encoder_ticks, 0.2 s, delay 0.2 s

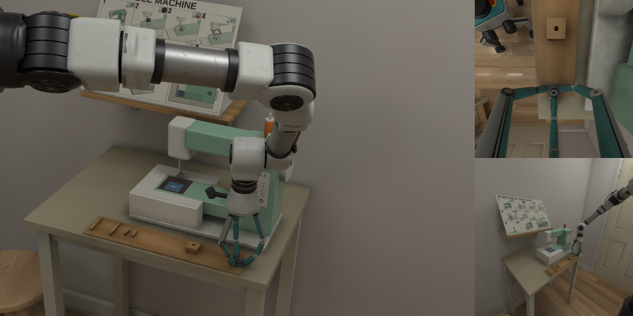R joints 51 87 -101 87 -90 41 -128, 284 -561 820, -1 0 -100, 61 -79 0, 24, tips 0 -19 199, 16 9 199, -16 9 200. Torso joints 535. Base. Camera -945 -427 1757, 88 -8 -47, -6 -100 6
2634,3038,893,3032,1027,2509,593,24,0,-19,199,16,9,199,-16,9,200,535,0,0,2048

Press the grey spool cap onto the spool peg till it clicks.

2633,3036,893,3030,1028,2508,591,5,0,-10,197,4,2,196,-4,2,196,535,0,0,2048
